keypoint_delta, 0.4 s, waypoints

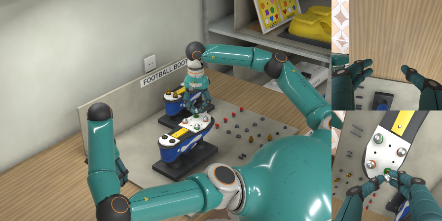R 73 891 1536, 1 100 0, -97 1 23, 9, tips 0 -14 145, 12 12 146, -12 13 147. L -219 899 1138, 1 100 1, -82 0 58, 62, tips 0 40 145, 12 -39 146, -12 -39 147. Base. Camera 1076, -3 50 86, 100 5 0

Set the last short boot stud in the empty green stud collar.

R499507497491500502508499498t500508497i500495498m500492497 L500500500496500502504500497t500500500i500500500m500500500 B500500500
